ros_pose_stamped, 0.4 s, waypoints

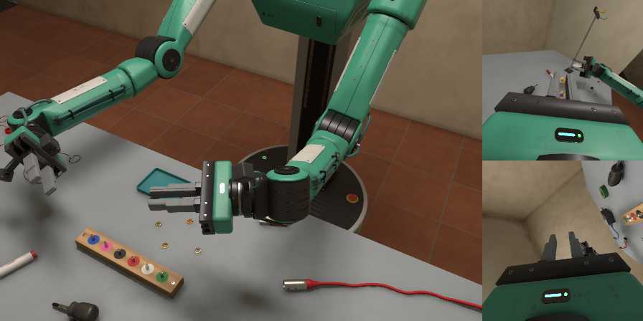R 877 -89 185, 45 89 11, -34 28 -90, 26. L 809 135 225, 57 -82 -6, -80 -57 19, 13. Camera 1111 514 735, -60 -43 -68, -58 82 0
right_pose: {position: {x: 0.8770, y: -0.0893, z: 0.1853}, orientation: {x: -0.600, y: 0.294, z: -0.009, w: 0.744}}
right_gripper: {position: 0.0255}
left_pose: {position: {x: 0.8095, y: 0.1354, z: 0.2249}, orientation: {x: 0.674, y: -0.273, z: 0.575, w: 0.375}}
left_gripper: {position: 0.0126}

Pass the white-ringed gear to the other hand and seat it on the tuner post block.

right_pose: {position: {x: 0.8774, y: -0.0944, z: 0.1840}, orientation: {x: -0.600, y: 0.294, z: -0.009, w: 0.744}}
left_pose: {position: {x: 0.7936, y: 0.1663, z: 0.1819}, orientation: {x: 0.758, y: -0.304, z: 0.501, w: 0.288}}
left_gripper: {position: 0.0000}
